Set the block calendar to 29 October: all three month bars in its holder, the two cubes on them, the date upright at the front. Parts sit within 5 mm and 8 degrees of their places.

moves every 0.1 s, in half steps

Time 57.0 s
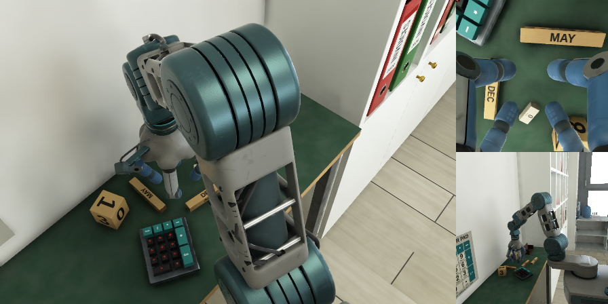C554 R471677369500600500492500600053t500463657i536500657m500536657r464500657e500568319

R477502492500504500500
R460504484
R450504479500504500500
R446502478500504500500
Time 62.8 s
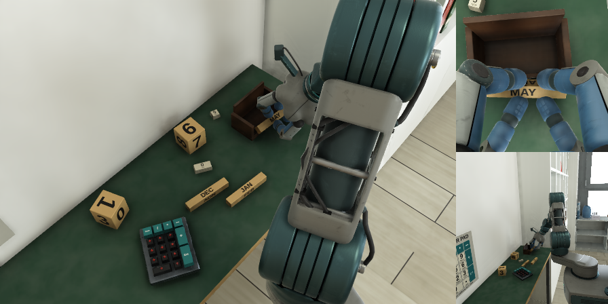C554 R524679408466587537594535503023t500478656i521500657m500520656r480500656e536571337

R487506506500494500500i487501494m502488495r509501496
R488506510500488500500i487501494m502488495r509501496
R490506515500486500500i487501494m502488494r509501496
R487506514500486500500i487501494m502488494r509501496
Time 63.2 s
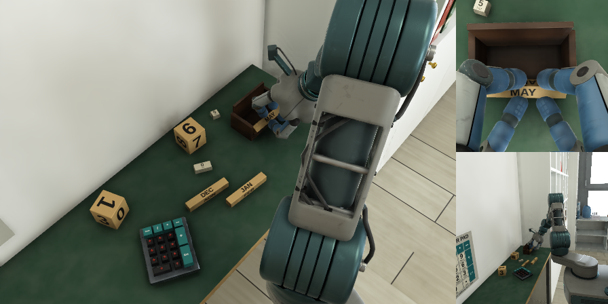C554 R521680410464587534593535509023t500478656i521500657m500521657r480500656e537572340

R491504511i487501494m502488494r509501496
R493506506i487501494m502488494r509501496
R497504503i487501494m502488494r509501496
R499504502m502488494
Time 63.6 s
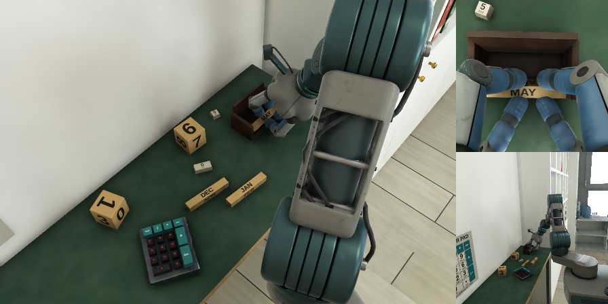C554 R520681411463587533593535512023t500478656i521500657m500520657r480500656e537574342

Rm502488494
Rm502488494
Rm502488494
Rm502488494
Rm502488494
Rt500503498i493500497m501494497r504500498
Rt500501500i499500500m500501500r501500500
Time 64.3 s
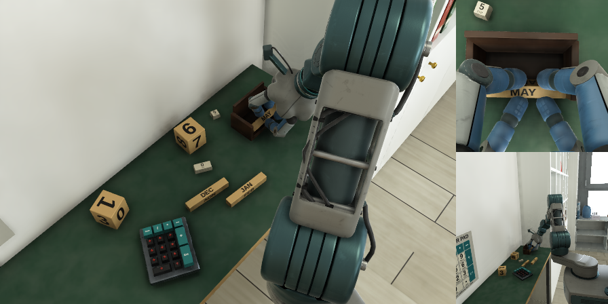C554 R520682412463587533593535512024t500478656i521500657m500521657r480500656e537574342

Rt500498500i502500500m500502500r498500500
Rt500496500i504500500m500504500r496500500
hold
hold
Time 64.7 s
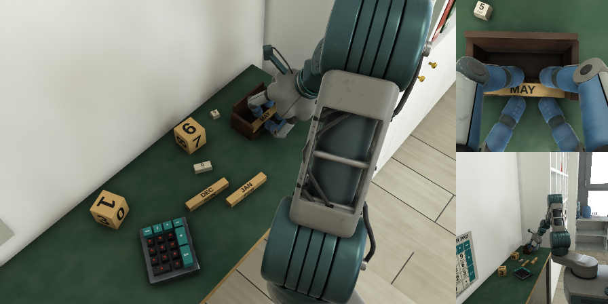C554 R520682412463587533593535512031t500474656i525500657m500525657r476500657e537574342

Ri502500500m500501500r499500500
Ri502500500m500502500r498500500
R496498495504500505500t500499501r497500501
R490492486512502513500t500498501i502500501
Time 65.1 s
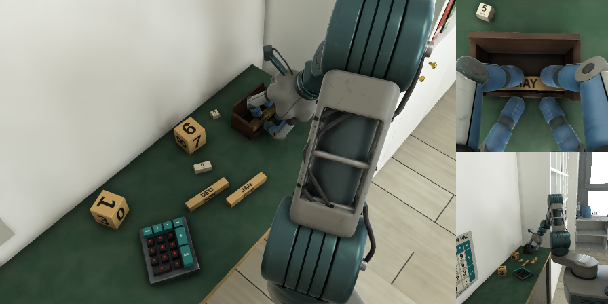C554 R519681411461585535592537513034t500473657i527500657m500527657r474500657e537574342

R490490486518504520500m500501501
R493490496519502522500i501500500
R493494506513502517500r499500500
R487498512507500509500
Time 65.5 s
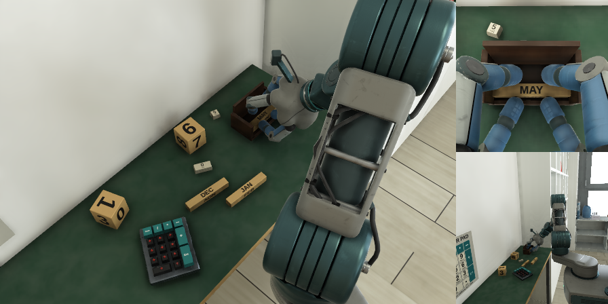C554 R517679411451575545587547516036t500472657i528500657m500528658r472500657e542574342

R484500511503500503500
R486500510
R493500506
R497500503
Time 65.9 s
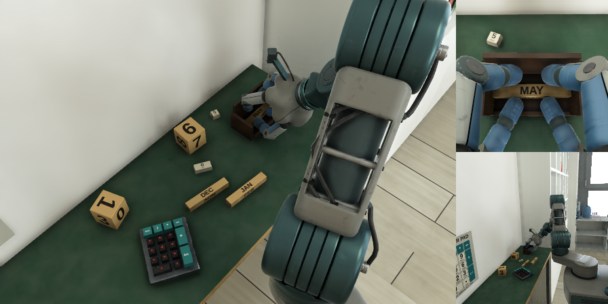C554 R515679413451574545586547516036t500472657i528500657m500528658r472500657e542575343

hold
hold
R505492494t500494500i506500500m500506500r494500500
R513482486t500491500i509500500m500509500r491500500
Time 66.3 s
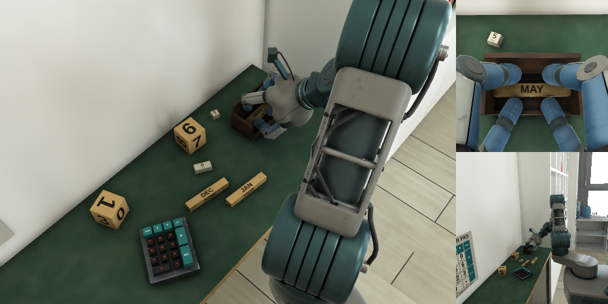C554 R515678412451574545586547517042t500469657i530500657m500530658r469500657e542575343

R522468477
R526458468499500498500r496500500
R511460445494500493500
R490468424487502489500
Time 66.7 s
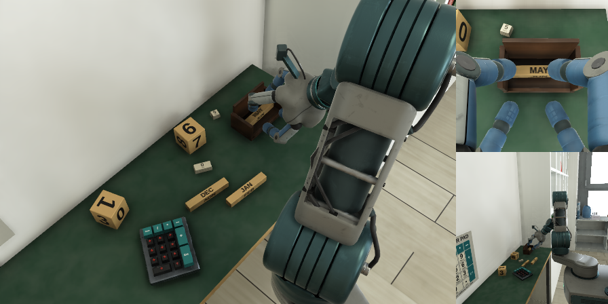C554 R519670403453577544588545515054t500463657i536500657m500536658r464500658e540569333

R471482413478504481500
R462492411472504475500e409480408
R457498410468504470500e410488411
R457500408468506468500
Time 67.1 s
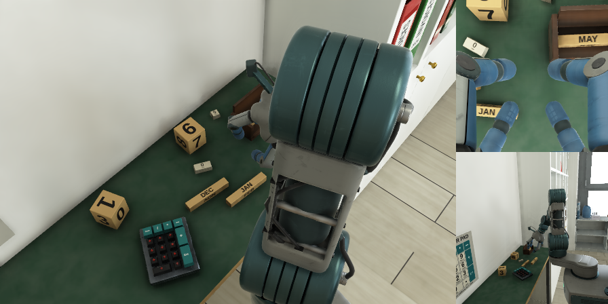C554 R511669383469591529595531505054t500463657i537500657m500537658r464500658e523565314

R458506412468506470500
R460516420468506470500
R472532446470506467500
R484544473470506469500
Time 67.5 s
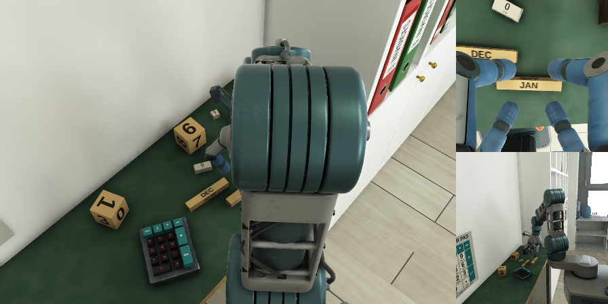C554 R505674369491599509599510496054t500463657i537500657m500537658r464500658e513564306

R491540492479504477500
R498526499487502485500
R499510498
R498504501
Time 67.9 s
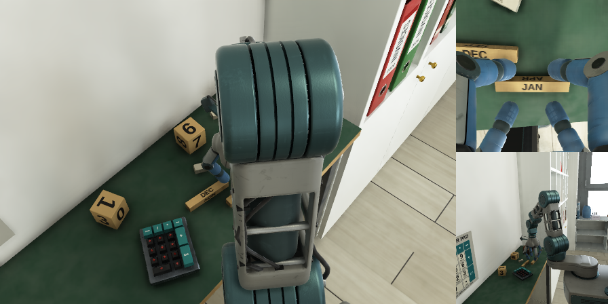C554 R505679368500600500600500493054t500463657i537500657m500537658r464500658e510566314

hold
hold
hold
R505506496t500505500i496500500m500494500r505500500
R508514491
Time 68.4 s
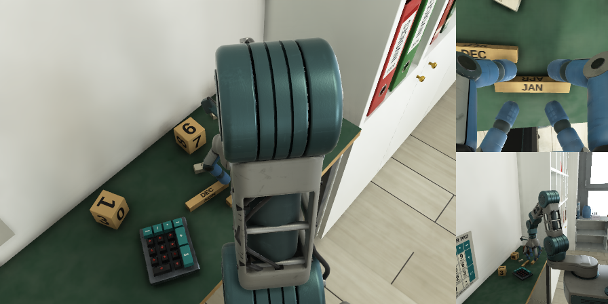C554 R505680368500600500600500494049t500466657i535500657m500534658r466500658e510566314

R512518490t500505500i496500500m500494500r505500500
R510518491t500505500i496500500m500494500r505500500
R505516494t500505500i496500500m500494500r505500500
R500514500t500505500i496500500m500494500r505500500
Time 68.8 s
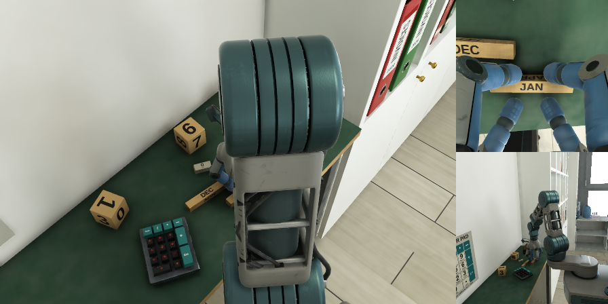C554 R506684366500600500600500493035t500472657i530500657m500527658r472500658e510566316

R499510502t500505500i496500500m500494500r505500500
R499506502t500505500i496500500m500494500r505500500
R498502501t500505500i496500500m500494499r505500500
R498502501t500505500i496500500m500494499r505500500
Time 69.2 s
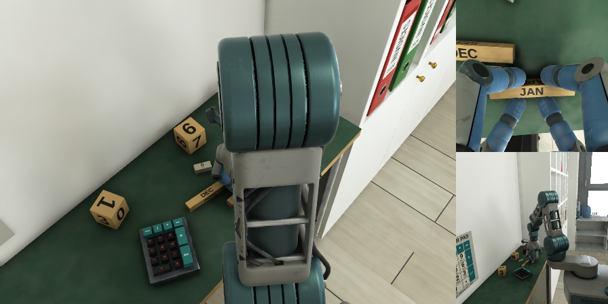C554 R506685367500600500600500494024t500477658i526500657m500521658r477500658e510567317

Rt500499500i496500500m500499500r500500499
R498498501t500503498i496500498m500495497r505500497
R500488500t500506497i491500496m500489495r511500495
R500476500t500510496i487500494m500485493r515500494
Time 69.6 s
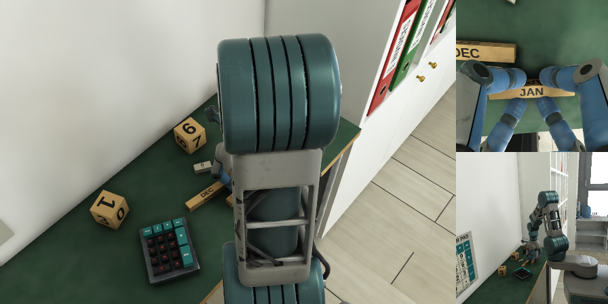C554 R506683367500600500600500494022t500478657i524500657m500519657r479500657e510567317

R503456503506502505500r513500494
R507442510512502511500m500487494r512500495
R522442531515500515500
R536452554515498515500
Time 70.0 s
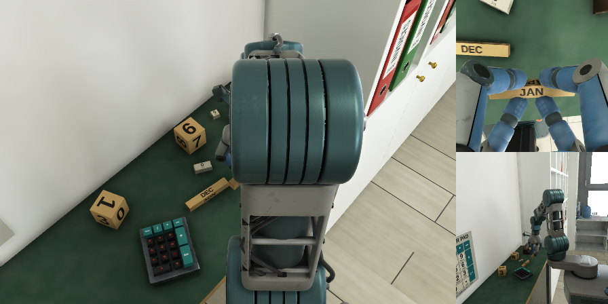C554 R509672371492599509599508494021t500479657i524500657m500519657r479500657e512564308

R546470574515500515500
R550486581515500515500
R553496583517500514500
R553500584517500516500
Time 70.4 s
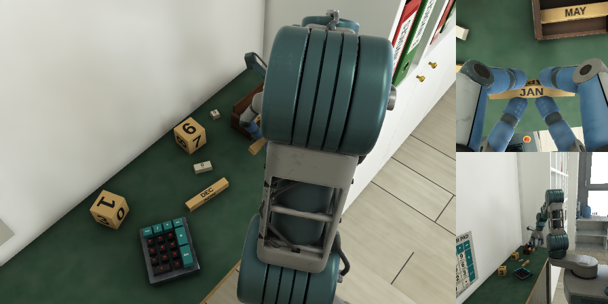C554 R519669389482596520598519495021t500479657i524500657m500519657r479500657e520565316

R550504581517500516500
R543512577517500516500
R520530555517500516500
R499542532519500515500
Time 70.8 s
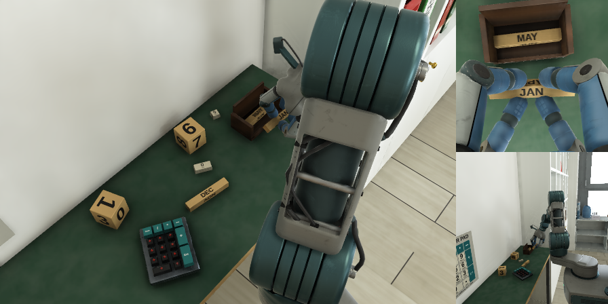C554 R526673403472591531595530498021t500479657i524500657m500519657r479500657e530568329

R489538513516500512500
R493524504511500509500
hold
R498504501502500501500
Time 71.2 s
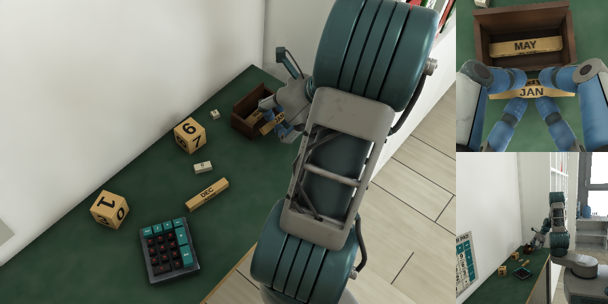C554 R525677404467587537594535501021t500479657i524500657m500519657r479500657e534570333

hold
hold
hold
R496502501502504499500
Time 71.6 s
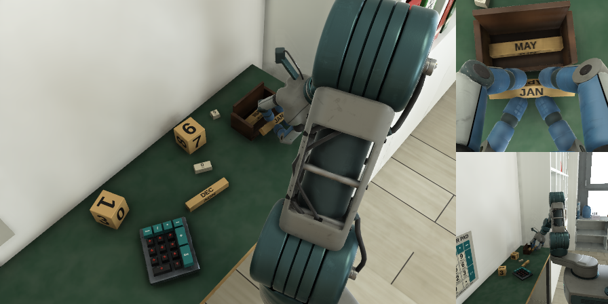C554 R525677404467587537594535500021t500479657i524500657m500519657r479500657e534570333

R491506505502508499500
R490506507500508500500
R490506507
R489506505
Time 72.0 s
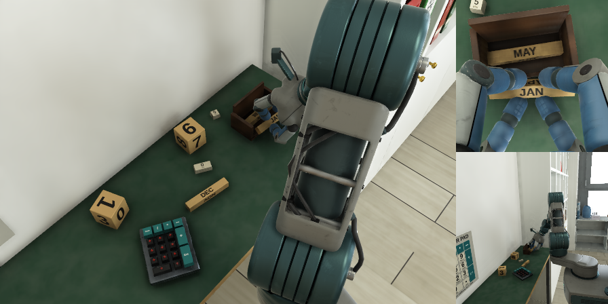C554 R523679406469587539594535497021t500479657i524500657m500519657r479500657e533570333

R487504504500498500500
R486504508500494500500
R489506512500488500500
R489506513500486500500
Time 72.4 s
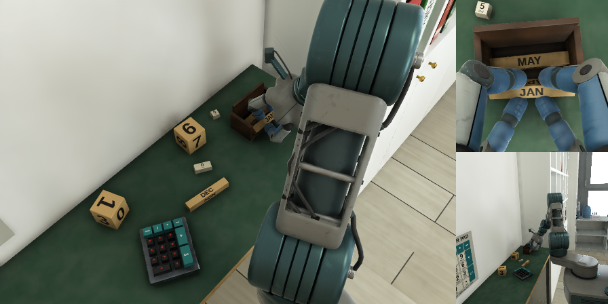C554 R520680407467587537594535502021t500479657i524500657m500519657r479500657e533571336

R489504513500486500500
R490506509
R496506507
R499506502
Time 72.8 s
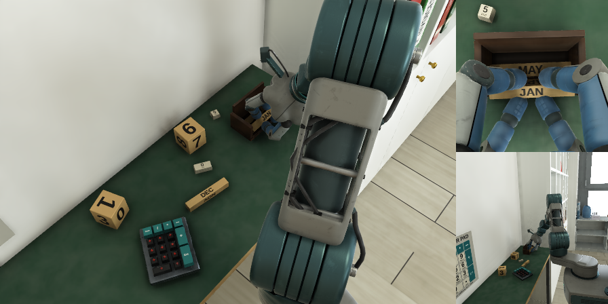C554 R518681409465587535593535507021t500479657i524500657m500519657r479500657e533573339

R498504501
Ri488499495r511499495
R500500500i488499495r511499495
Ri488499495r511499495
Ri488499495r511499495
Ri489499495r511499495
Rt500504498i494499497m500494497r506499497
Rt500499500i500500501m500499500r500500501
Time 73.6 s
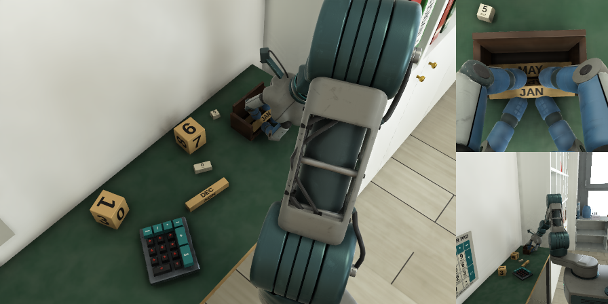C554 R518682409465587535593535506022t500478657i524500657m500519657r479500657e533573339

Rt500498500i502500500m500502500r498500500
Rt500496500i504500500m500504500r496500500
Ri504500499m500504499r496500499
Rt500497500
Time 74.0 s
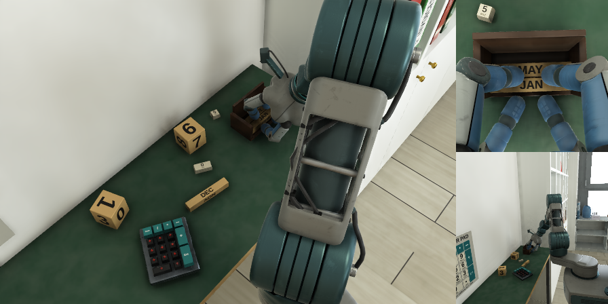C554 R518682409465587535593535506030t500474657i528500657m500523657r475500657e533573339

Ri501500500m500504500r498500500
Ri499500500m500504500
R500496500506498505500t500499500i499500501r498500501
R500492500512494513500m500502500
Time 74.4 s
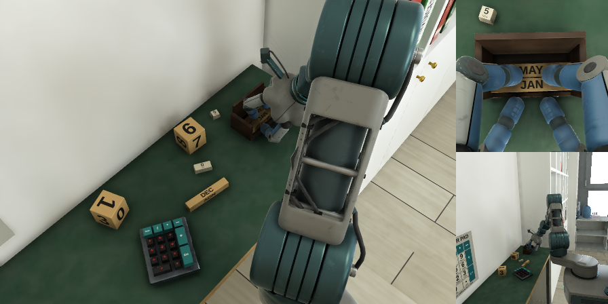C554 R518681409463585537592537509036t500473657i528500657m500527657r473500657e534573339

R500490500516494520500
R497492503519496522500
R491494507515498516500
R489496512509500508500
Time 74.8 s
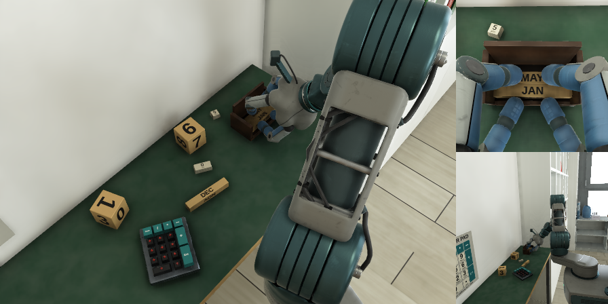C554 R517679411452575545587547516036t500472657i528500658m500528657r472500658e541575341

R487498514
R486500510
R491500507
hold
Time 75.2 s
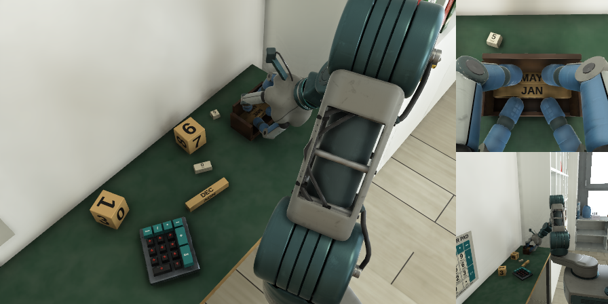C554 R514679413451574546587547516036t500472657i528500658m500528657r472500658e540575342

hold
hold
R507492494t500491500i509500500m500509500r491500500
R513482488
R522468477
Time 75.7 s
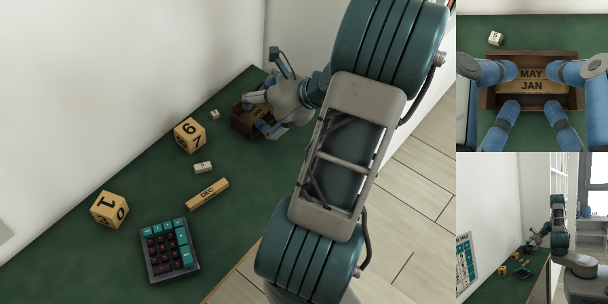C554 R516677411451574546587547516051t500464657i535500658m500535657r465500658e540574341

R522460467498500501500t500498500
R499462446493502496500
R467470430487502489500
R442480423480504483500
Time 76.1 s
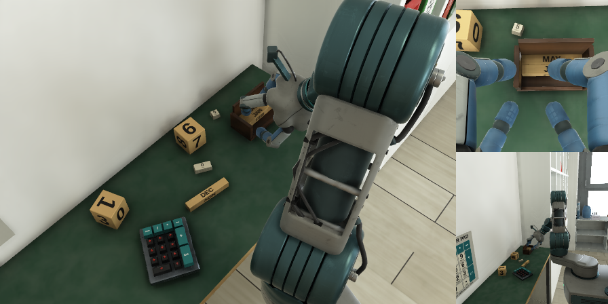C554 R514669399456579542589544512054t500463657i537500658m500537657r464500658e534568328

R434490423476504480500
R430496424475506478500
R430500422474506476500
R430500422474506476500
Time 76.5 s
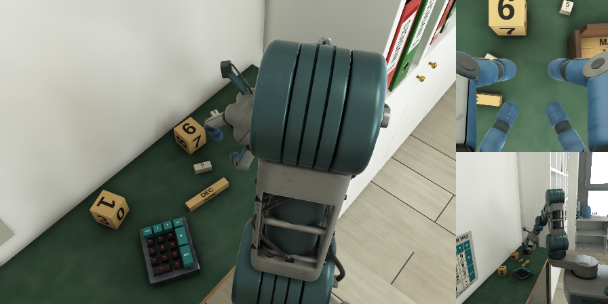C554 R500669382470591528595531501054t500463657i537500658m500537657r463500658e518564311

R430502424474506476500
R431508426474506474500
R437518433474506474500
R456532454476508476500
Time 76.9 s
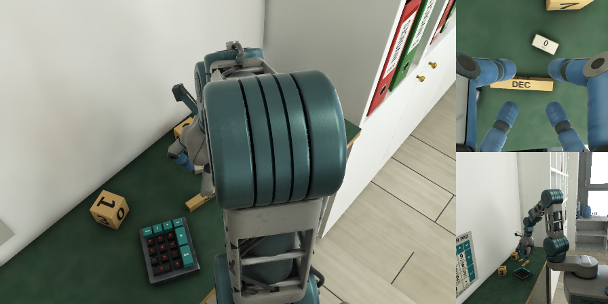C554 R487672367488599511599513492054t500463657i537500658m500537657r463500658e508564303

R475544478477508478500
R490538493482504482500
R496524499488502487500
R500510500
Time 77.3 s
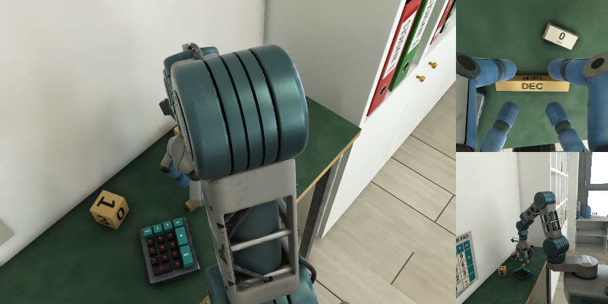C554 R485679366500600500599500488054t500463657i537500658m500537657r463500658e502567312

hold
hold
hold
hold
R496504507t500502500i497500499m500498500r503500499
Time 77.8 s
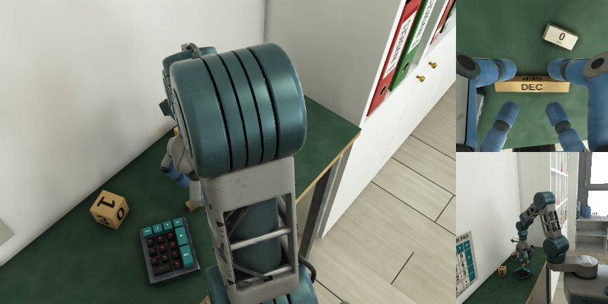C554 R485679366500600500599500488054t500463657i537500658m500537657r463500658e502567313

R489506513t500505499i492500498m500493499r508500498
R489510513t500501500i497500500m500498500r503500500
R494512508t500504499i493500498m500494498r507500498
R499512502t500499501i503500501m500502501r497500501
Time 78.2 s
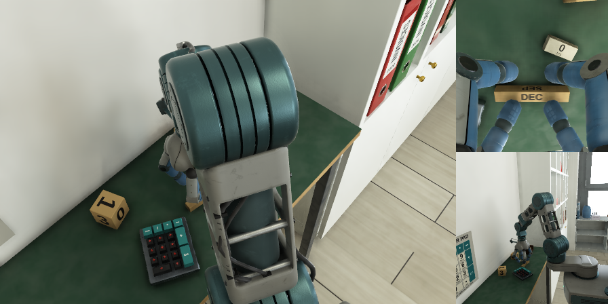C554 R483681368500600500599500488047t500467657i531500657m500533657r469500657e501569316

R500510500i503500501m500502501
R503506495
R507504490t500499500
R511504487m500503501r497500501
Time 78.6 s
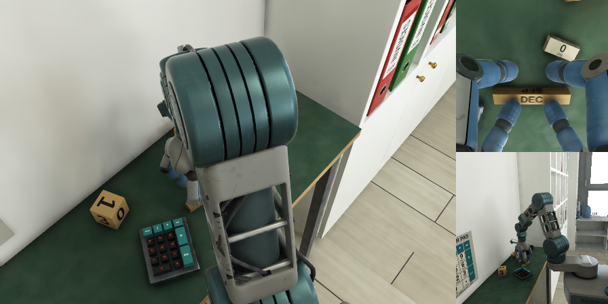C554 R484682367500600500599500488047t500466658i534500657m500532657r468500657e501568316

R513504486r496500501
R512506484m500504501
R513506482r495500502
R514506483m500504502
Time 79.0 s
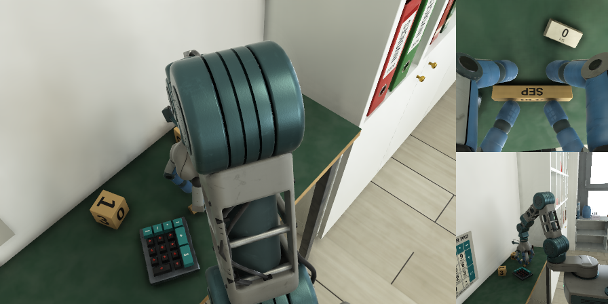C554 R486682364500600500599500488050t500466658i534500657m500535657r465500658e502568314

R515502481r499500500
R514500483m500499500r501500499
R509498489r502500499
R505500494
